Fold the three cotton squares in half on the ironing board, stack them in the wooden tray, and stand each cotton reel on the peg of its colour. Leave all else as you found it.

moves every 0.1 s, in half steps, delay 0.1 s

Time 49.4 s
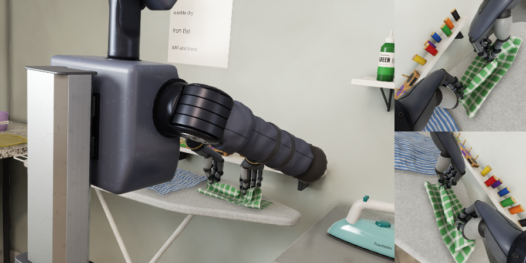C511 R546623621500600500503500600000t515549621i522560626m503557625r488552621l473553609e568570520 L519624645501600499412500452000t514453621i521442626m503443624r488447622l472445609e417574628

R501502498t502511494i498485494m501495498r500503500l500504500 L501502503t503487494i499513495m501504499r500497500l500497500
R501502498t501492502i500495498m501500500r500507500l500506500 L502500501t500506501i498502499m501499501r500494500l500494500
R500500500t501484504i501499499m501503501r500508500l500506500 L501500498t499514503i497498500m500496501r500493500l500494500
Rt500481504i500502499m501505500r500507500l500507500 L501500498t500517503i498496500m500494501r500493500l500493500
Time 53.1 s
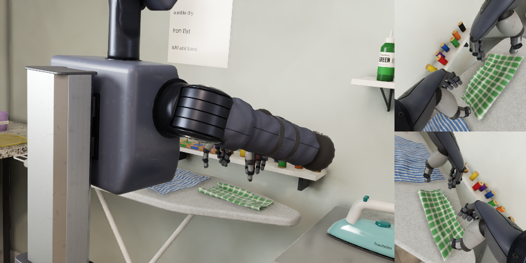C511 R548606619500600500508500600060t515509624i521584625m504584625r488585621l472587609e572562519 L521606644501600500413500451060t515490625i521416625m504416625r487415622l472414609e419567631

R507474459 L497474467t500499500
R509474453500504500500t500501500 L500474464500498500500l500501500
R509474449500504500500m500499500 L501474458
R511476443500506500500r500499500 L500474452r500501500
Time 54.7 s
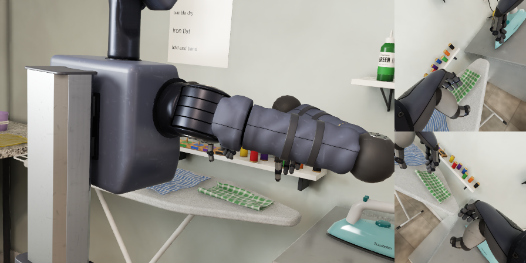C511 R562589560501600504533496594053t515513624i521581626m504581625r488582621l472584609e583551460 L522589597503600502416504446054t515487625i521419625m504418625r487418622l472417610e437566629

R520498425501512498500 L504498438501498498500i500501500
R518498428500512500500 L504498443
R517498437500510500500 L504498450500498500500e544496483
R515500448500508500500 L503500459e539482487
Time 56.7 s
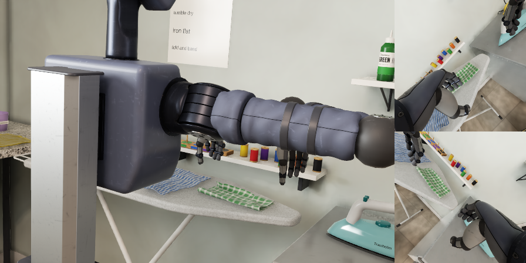C511 R560588557502600505529495596052t515513624i521581626m504581625r488582621l472584609e583541458 L509588590504600504430505429052t515486625i521420625m504419626r487418622l472417610e429566621

B500500563
B500500568
R497500501 B500500572
B500500575
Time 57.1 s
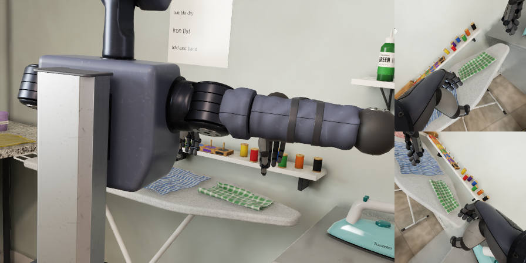C511 R550588575501600505512495599052t515513624i521581626m504581625r488582621l472584609e588541479 L493588599503600504443505418052t515486625i521420625m504419626r487418622l472417610e411566617

B500500578
B500500580
B500500582
B500500583
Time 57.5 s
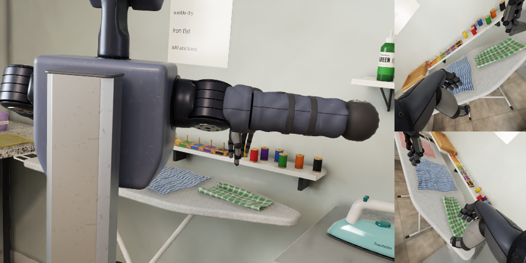C511 R526588599499600505485495599052t515513624i521581626m504581625r488582621l472584609e589541522 L466588607502600505466505406052t515486625i521420625m504419626r487418622l472417610e379566601

B500500584
B500500583
L498500499 B500500582
B500500581
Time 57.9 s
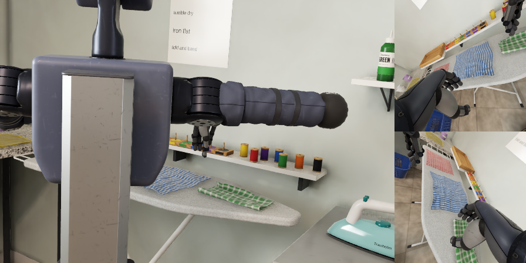C511 R499588616498600505461495592052t515513625i521581626m504581625r488582621l472584609e580541556 L439588608501600505491505401052t515486625i521420625m504419626r487418622l472417610e357566580

B500500579
B500500576
B500500573
B500500569
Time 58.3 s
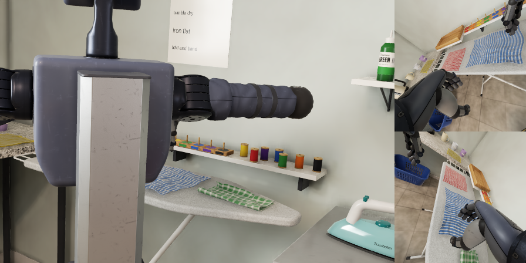C511 R475588624497600504442495581052t515513624i521581626m504581625r488582621l472584609e568541579 L417588603500600505512505401052t515486625i521420625m504419626r487418622l472417610e344566562

B500500564
B500500559
B500500554
B500500549
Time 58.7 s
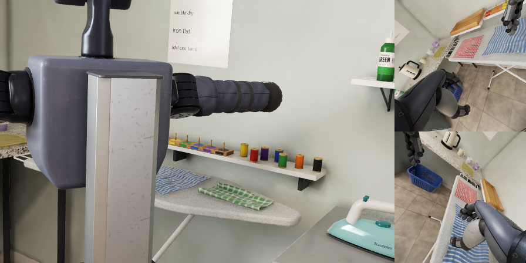C511 R450588626497600504427495568052t515513624i521581626m504581625r488582621l472584609e551541601 L398588595499600505532505405052t515486625i521420625m504419626r487418622l472417610e335566540

L502498501 B500500543
R503500499 B500500536
B500500529
B500500523
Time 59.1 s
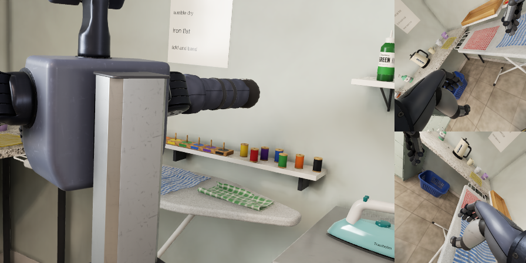C511 R432588625496600503418495557052t515513624i521581626m504581625r488582621l472584609e535541615 L385588587498600505545505411052t515486625i521420625m504419626r487418622l472417610e331566522

B500500516
R502500501 L502500501 B500500509
B502500502
B507500500
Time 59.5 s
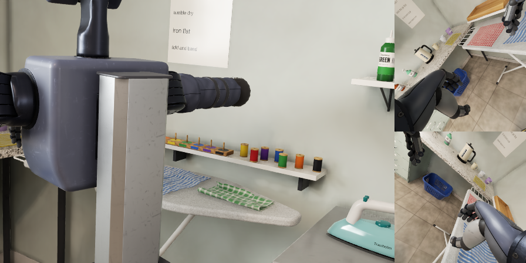C511 R427588624496600503416495553052t515513624i521581626m504581625r488582621l472584609e531541618 L382588584498600505549505413052t515486625i521420625m504419626r487418622l472417610e330566518

B515500499
B525500500
R495502504 B534500500
B541500500
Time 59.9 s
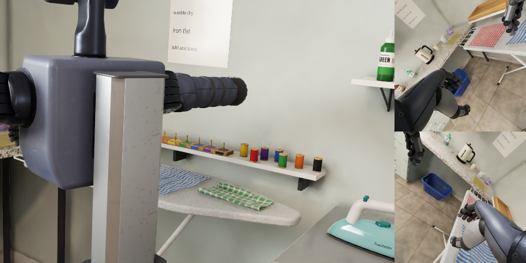C511 R423588630495600503416494553052t515513624i521581626m504581625r488582621l472584609e524541625 L377588589497600505549505413052t515486625i521420625m504419626r487418622l472417610e323566526

B547500500
B553500500
B559500500
B563500500
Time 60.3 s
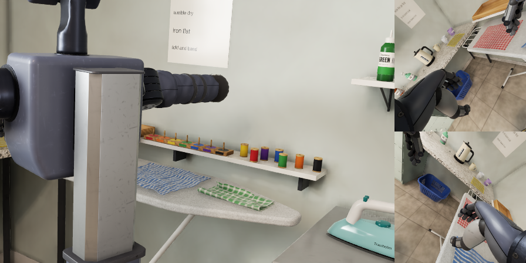C511 R410588643496600503416495553052t515513625i521581626m504581625r488582621l472584609e513541637 L364588603497600505549505413052t515486625i521420625m504419626r487418622l472417610e312566537

B566500500
B568500500
B569500500
B569500500
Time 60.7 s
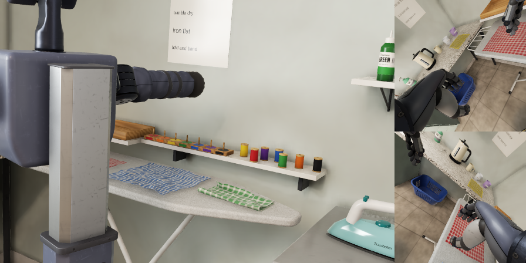C511 R389588665496600503416495553052t515513624i521581626m504581625r488582621l472584609e493541658 L344588624498600504549505413052t515486625i521420625m504419626r487418622l472417610e292566558

B568500500
B565500500
B561500500
B557500500
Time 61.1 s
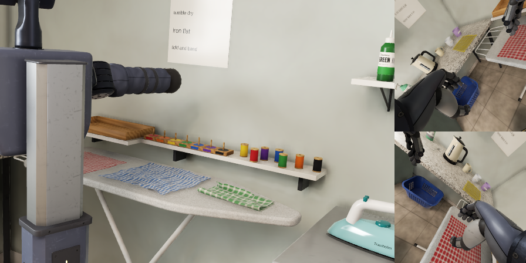C511 R369588686496600503416495553052t515513625i521581626m504581625r488582621l472584609e472541680 L323588646498600504549505413052t515486625i521420625m504419626r487418622l472417610e271566580

B551500500
B544500500
B537500500
B530500500
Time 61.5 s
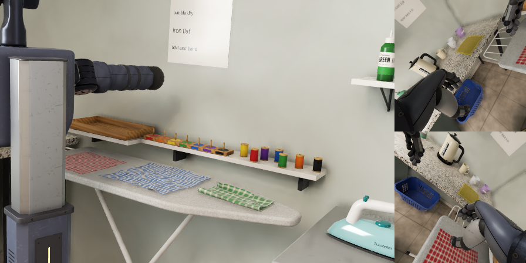C511 R353588703496600503416495553052t515513624i521581626m504581625r488582621l472584609e457541696 L307588663498600504549505413052t515486625i521420625m504419626r487418622l472417610e256566597

B521500500
B512500500
hold
B500500495
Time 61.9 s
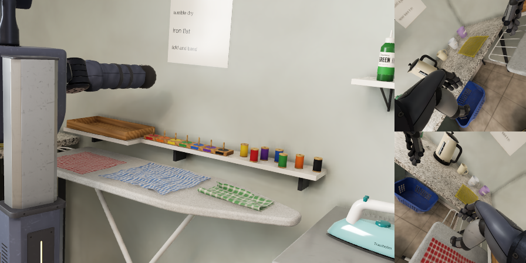C511 R346588711496600503416495553052t515513624i521581626m504581625r488582621l472584609e450541704 L300588670498600504549505413052t515486625i521420625m504419626r487418622l472417610e249566604

B499500487
B500500478
B500500471
L501502503 B500500464
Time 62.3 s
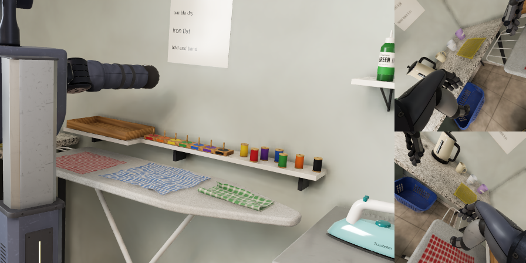C511 R351588710496600503418495556052t515513624i521581626m504581625r488582621l472584609e454541700 L303588672498600505546505411052t515486625i521420625m504419626r487418622l472417610e249566608

R503500499 B500500456
B500500449
L503498499 B500500444
R502500501500502500500 B500500439
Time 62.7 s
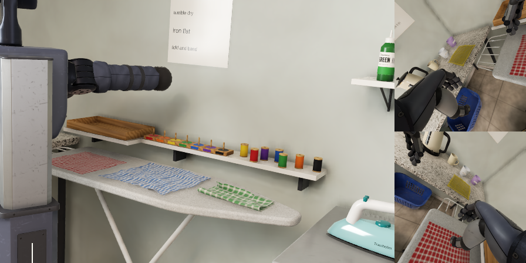C511 R369588712496600504427495568052t515513625i521581626m504581625r488582621l472584609e472541684 L317588681499600505532505405052t515486625i521420625m504419626r487418622l472417610e255566628

B500500433
B500500428
B500500425
B500500423
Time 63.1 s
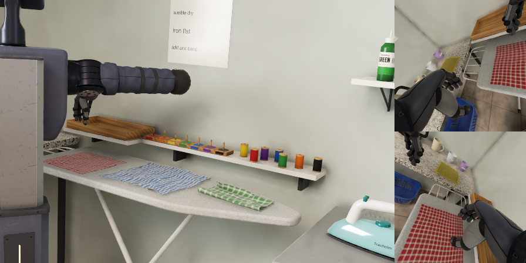C511 R392588710497600504441495581052t515513624i521581626m504581625r488582621l472584609e486541666 L334588689499600505515505401052t515486625i521420625m504419626r487418622l472417610e263566646

R501500498 B500500420
B500500418
B500500418
L501500498 B500500419
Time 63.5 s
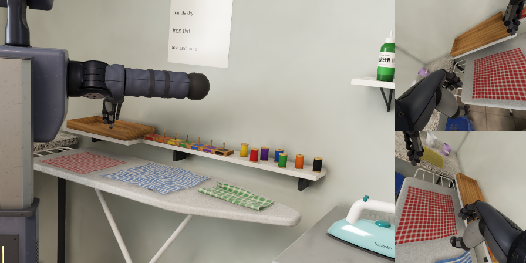C511 R420588700498600505462495593052t515513624i521581626m504581625r488582621l472584609e501541635 L360588694501600505490505401052t515486625i521420625m504419626r487418622l472417610e280566670

B500500419
B500500420
B500500423
B500500427
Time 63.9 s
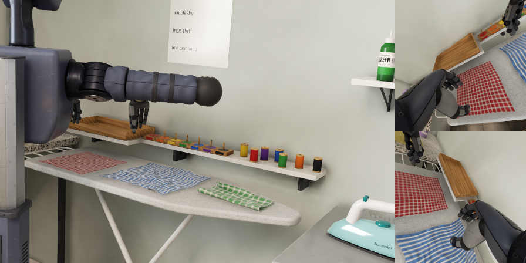C511 R446588684499600505486495599052t515513625i521581626m504581625r488582621l472584609e508541601 L386588693502600505466505406052t515486625i521420625m504419626r487418622l472417610e302566689

B500500431
B500500436
B500500442
B500500448
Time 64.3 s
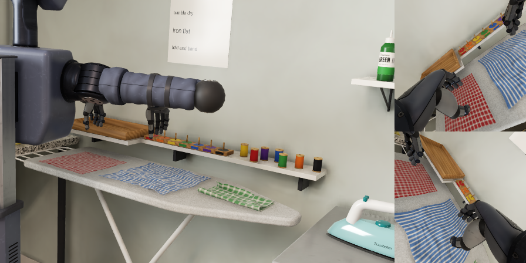C511 R467588663501600505510495599052t515513625i521581626m504581625r488582621l472584609e507541565 L410588685503600504445505417052t515486625i521420625m504419626r487418622l472417610e330566702

R497498501 B500500453
B500500460
R499500502 L497500501 B500500468
R499500502 B500500476
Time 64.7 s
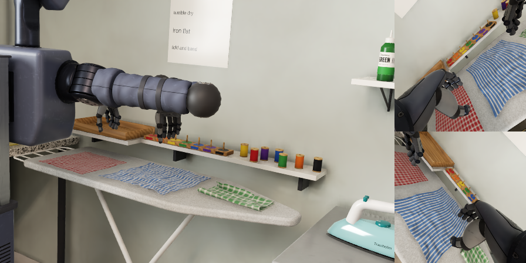C511 R475588650501600505522495597052t515513625i521581626m504581625r488582621l472584609e504541551 L421588679503600504435505424052t515486625i521420625m504419626r487418622l472417610e342566706

B500500483
R498500503500498500500 L498500503 B500500491
hold
hold
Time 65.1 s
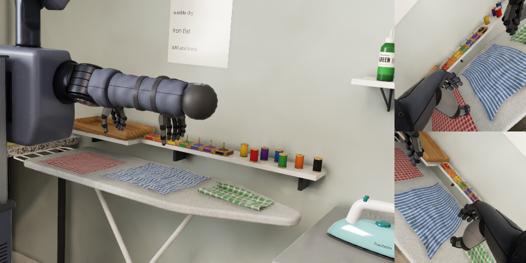C511 R478588644502600505527495596052t515513625i521581626m504581625r488582621l472584609e502541543 L426588677504600504431505428052t515486625i521420625m504419626r487418622l472417610e348566707

hold
hold
hold
R499510497 L501510498
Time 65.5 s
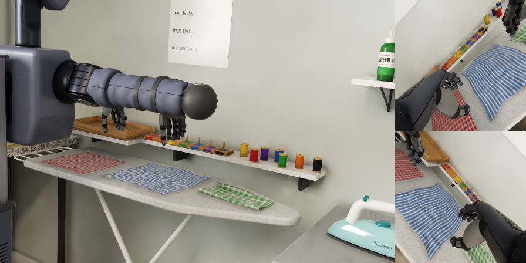C511 R478588645501600505527495596052t515513624i521581626m504581625r488582621l472584609e502541544 L426588677504600504431505428052t515486625i521420625m504419626r487418622l472417610e348566707

R498520496 L503520495
R498528496500502500500 L506528494
R498532496 L506532494
R496536495500502500500 L506536494
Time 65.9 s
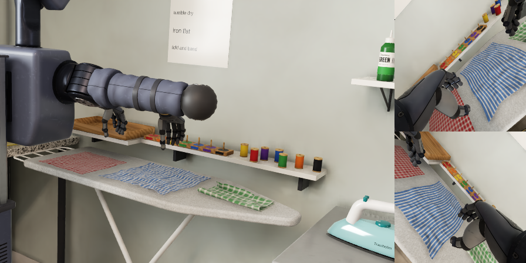C511 R478594644501600505528495596052t515513625i521581626m504581625r488582621l472584609e501541543 L427594676503600504431505428052t515486625i521420625m504419626r487418622l472417610e348569706

R496538495 L506540494500498500500
R497542493500502500500 L507542493
R497546493 L507544493
R497548493500502500500 L506548494
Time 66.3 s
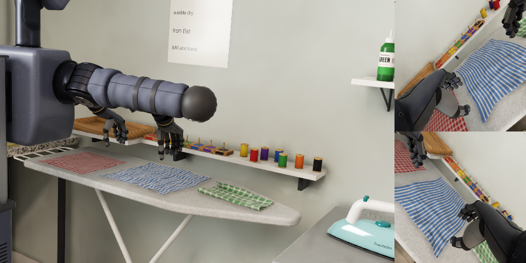C511 R477602643502600505529495596052t515513625i521581626m504581625r488582621l472584609e501542543 L428602674503600504432505427052t515486625i521420625m504419626r487418622l472417610e348572704

R498548496 L505548496e495516492
R498548496500502500500 L503548495e495516492
R498548496 L503548495e494520491
R498546496 L502548497500498500500e494520491
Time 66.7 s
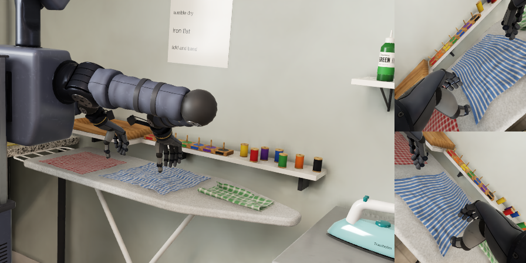C511 R476613642501600505530495595052t515513624i521581626m504581625r488582621l472584609e502545545 L430612673503600504432505427052t515486625i521420625m504419626r487418622l472417610e347577702

R498546499 L503546499
R498544499 L501544498
R500542500 L500540500
R500536500 L500538500
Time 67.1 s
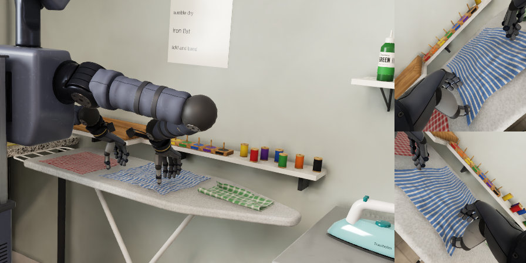C511 R476624641501600505530495595052t515513625i521581626m504581625r488582621l472584609e502550547 L430624673503600504432505427052t515486625i521420625m504419626r487418622l472417610e345582700

R500534500 L500534500
R498530499 L500530500
R498524499 L498524499
R500512500 L500512500
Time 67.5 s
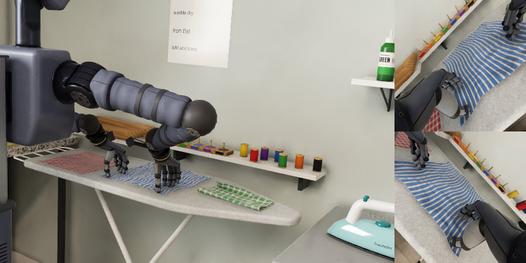C511 R476630641501600505530495595053t514513624i521581626m504581625r488582621l472584609e502552549 L430630673503600504432505427052t515486624i521420625m504419626r487418622l472417610e344585698

R501510498500502500500t501500500 Lt500501500
hold
Rt502499500 Lt501502500
Rr500497500l500497500 L499508502t501500500r500503500l500503500
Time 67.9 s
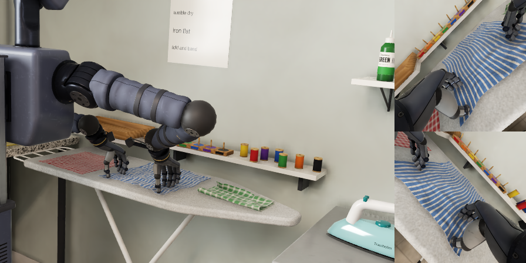C511 R476630641501600505531495595052t514514624i521581626m504581625r488582621l472584609e502553549 L430630673503600503432505427052t514486624i521420625m504419626r487418622l472417610e344585698

Rt502507500i500496500m500498500r500494500l500494500 Lt501495500i500503500m500502500r500507500l500506500
Rt502516498i500492499m500495499 L499508502503500499500t500497500m500504500r500503500l500501500
R502508501503500499500t503528495i500486498m500492499r500496500l500497500e494514491 Lt501491499i500505499m500503499r500504500l500504500
Rt504535491i500483497m500490498r500496500l500497500e492518490 Lt500498501i500503500m500503500r500501500l500501500
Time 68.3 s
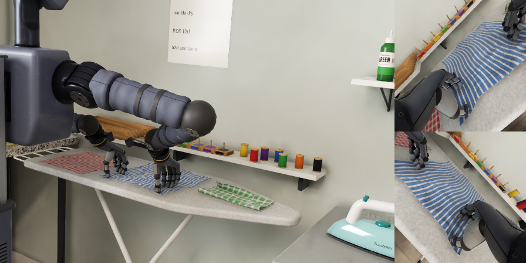C511 R476630641501600505531495595033t515526623i521572625m504576625r488576621l472578609e502554548 L430630673503600504432505427047t514484624i521423625m504422625r487423622l472421610e344585698

R502506504t503523494m500491499r500494500l500494500 L502508504501500498500t501493500i500503500m500502500r500505500l500505500
Rt501507498r500494500l500493500e494512494 L502508504t502483498i500507499m500504499l500504500
Rt499494503i500501500m500498500r500497500l500497500 Lt501497500i500501500m500501500r500502500l500502500
R500502500503500499500t498483506i500507502m500502501r500501500l500501500 L501508503504500498500t502486498i500505499m500503499r500503500l500504500
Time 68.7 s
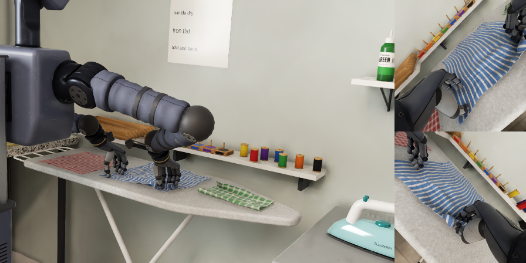C511 R476631641502600506531494595004t517545618i521561623m504568624r488569621l472571609e501556547 L430630672504600503432505427038t514480624i521429625m504426625r488428622l472426610e344585698

Rt498477506i500511502m500504501r500503500l500503500e494510491 Lt501501501i500499501m500502501r500499500l500500499
Ri500507502m500503502r500501500l500501500 Lt502490499i500503500m500502500r500503500l500503500
R500504500t499484503m500501501e494512494 L501508503t501501501i500500501m500502501r500500499l500499500
Rt499490503i500499501m500498501r500498500l500498500e493514496 L502510501503498499500t502488498i500505499m500503499r500505500l500504500
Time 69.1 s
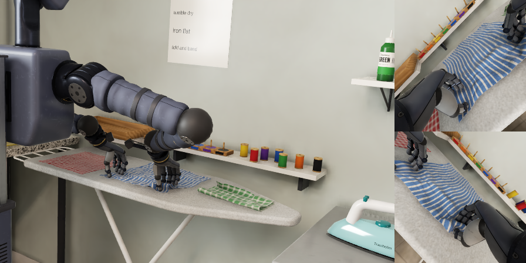C511 R476630642502600507530492595026t515530623i521571625m504571625r488571621l472573609e500558545 L430630672505600504432506427036t514480624i521430625m504428625r488430621l472428609e344585698

R498506499500500500500t500500501i500499500m500499500r500495500l501496500 Lt503473493i500512497m500507498
Rt501508499i500496499m500498499l501496500e493514493 Lt505459485i499519494m500510497r500504500l500504500
R500508500t502516496i500491498m500495498r500496500l500496500 Lt505466485i499517494m500510497r500503500l501504500
Rt503521493i500489497m500494498e493516493 L502500501501500498500t502486494i500511497m500508499r500505500l501506500
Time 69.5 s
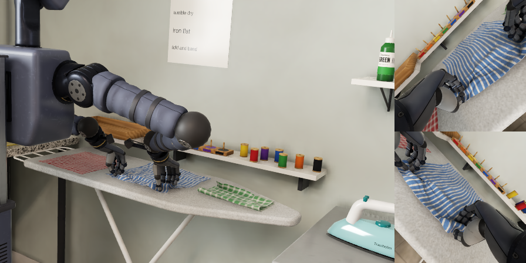C511 R475630642502600507530492595021t515532623i521568625m504569625r488567621l473569609e499560544 L430631673505600505432507427000t517454618i520441622m504436623r488434621l472432609e344586698

R501506503503500499500t503522491i499488496m500493498r500498500l500498500 L502500501501500498500t501493498i500510498m500503500r500505500l500505500
Rt501512495i499492498m500495499r500497500l500497500e493510493 L500500500501500498500t500497500i500508499m500501501r500505500l500505500
Rt500506498i500494499 Lt500500501i499506499r500505500l500504500
Rt501508497i500493498m500497500r500497500l500497500e493512496 L501502498t499502502m500500501l500503500
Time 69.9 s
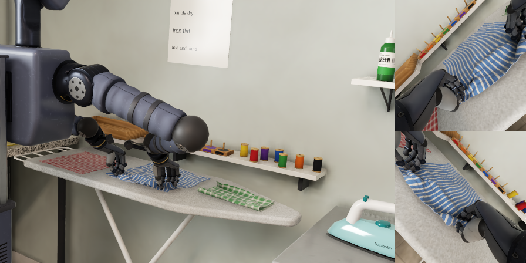C511 R475631642502600508530491595000t517548618i520560623m504562623r488563622l472566609e498562543 L431631673506600506432509427000t517453619i521441624m504440623r487440622l472438609e344586698

R499502502t501507498i500493498r500497500l500497500 L503502499501500498500t499505502i500503499r500501500l500501500
R497502501501500498500i500492498m500497500l500497500e492514495 Lt499512505i500497501m500497502r500497500l500497500
Rr500498500e493512493 L500502500t499513505m500499502r500496500
Rt501511495i500490497m500496499r500498500l500498500 Lt499509503i500499501m500501501r500499500l500499500
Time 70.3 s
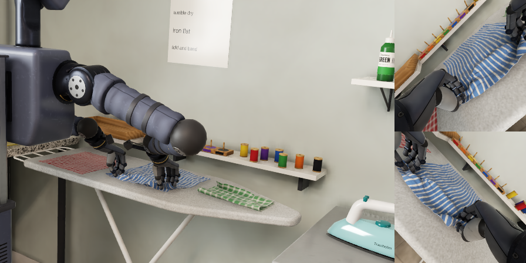C511 R475631642503600509530490595000t517548619i521560624m504560624r488560622l472562609e496564542 L431630673507600507433510427004t516459622i521441625m504439625r487440622l472438609e344586697

R497502501t501512495i499489497m500496499e493512496 L498504499502500501500t500499500i500503499m500502499r500504500l500504500
R497502501502500501500t501516492i499486495m500495498e489516495 Lt501489496i500509497m500504498r500505500l500505500
Rt502519490i499484494m501494498r500498500l500498500e492512495 L499506497t502481492i500512496m500505498r500504500
Rt503522487i500482493m501493497 Lt503479490i500512496m500506498
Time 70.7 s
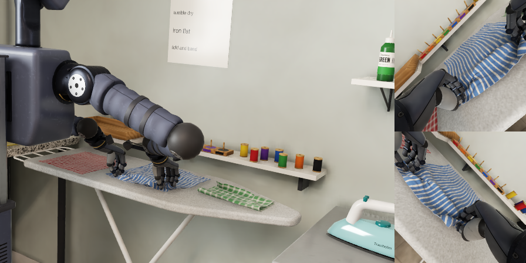C511 R475631642503599510530489595000t517549620i520560624m504559623r488558622l472560609e495566540 L431631672507599508433510427000t516457622i521443624m504442624r487443622l472442609e344586697

R499502502500500500500t504525485i500480492m501492497e492514497 L502502501501500498500t504472485i499517493m501507497l500501500
Rr500499500l500499500e489516495 Lt504470483i498519492m501507497r500501500l500501500e501496503
R497504501t503526484i499479491m500492497r500499500 L503502499t504469481i498520491m501507497r500502500l500502500
R499504502500500500500t503526483i499478491l501499500 Lt505469481i501522491
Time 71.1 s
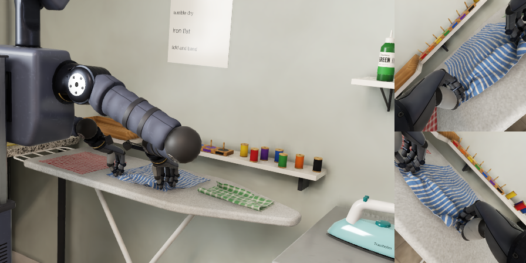C511 R475630642503599510530489595000t517550620i521561625m505557623r488557622l472559609e493568539 L431630672508599508433511427000t515455621i517442625m504445623r487445622l472443609e344586697

Rr500499500l501499500e495510497 Lm500508497r500502500
Rt503526483i499477491r500499500l500499500 Li501523490l500501500
R497504501r500499500l500499500 Lt506468480m500508496l500501500
Rm500493497r500499500l500499500 Li502523490r500501500l500502500
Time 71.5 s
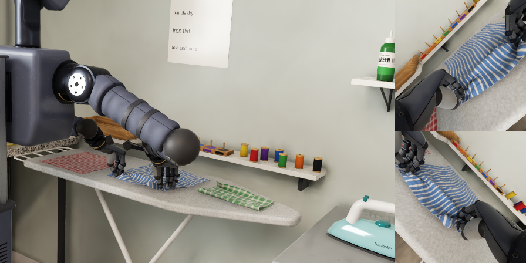C511 R475630642504599511531489595000t519553618i531557625m504555623r488555622l472557609e493570539 L431630672508599508433511427000t518454622i521442625m504447623r487447622l472445609e345586698

R497504501500500500500t502524485i489482492m500492497r500498500l500499500 L500504500t503468480i498524489m501507497
Rl500499500 Lr500501500
Rt504522486i492481492l500499500 Lr500501500
Ri496477490l500499500 Lt502468480
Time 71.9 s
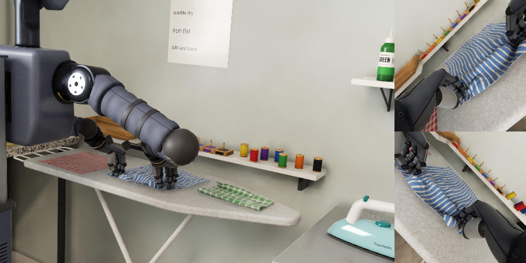C511 R474630642504599511531488594000t515556618i524559625m502558625r488553622l472556609e492570539 L431630672508599509433512427000t519454622i524442625m505450622r487448622l472447609e344586698

Rm503489495
Rt504522485i492478490r500499500l500499500
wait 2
R500502500 L501500498
R500496500 L501496498
